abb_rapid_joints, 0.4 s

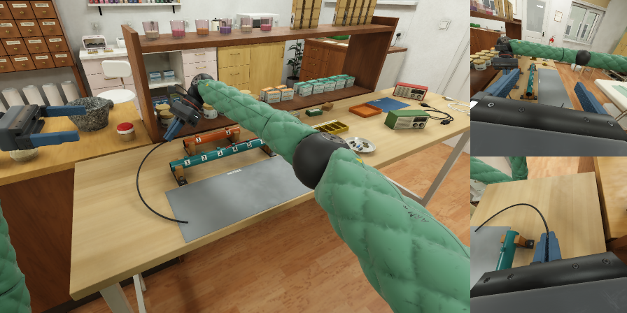R joints 84 -20 -78 37 -56 95 -90, 748 453 941, -65 38 -65, 51 86 0, 3. L joints 10 32 50 131 -71 89 -24, 489 498 1111, 61 -79 -7, -79 -61 -5, 110. Torso joints 563. Camera 145 35 1340, 79 24 -56, 29 -96 0
T_ROB_R: MoveAbsJ [83.5,-19.7,-77.8,37.1,-56.1,94.9,-89.8], vmax, fine, tool0;
T_ROB_R: g_MoveTo 3.1;
T_ROB_L: MoveAbsJ [10.0,31.7,49.9,131.0,-70.6,88.8,-23.7], vmax, fine, tool0;
T_ROB_L: g_MoveTo 110.0;
Set_torso [563.0];

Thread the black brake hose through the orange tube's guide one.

T_ROB_R: MoveAbsJ [83.1,-19.7,-78.0,37.0,-56.4,94.6,-90.0], vmax, fine, tool0;
T_ROB_R: g_MoveTo 0.0;
T_ROB_L: MoveAbsJ [10.0,31.6,49.9,131.0,-70.6,88.8,-23.8], vmax, fine, tool0;
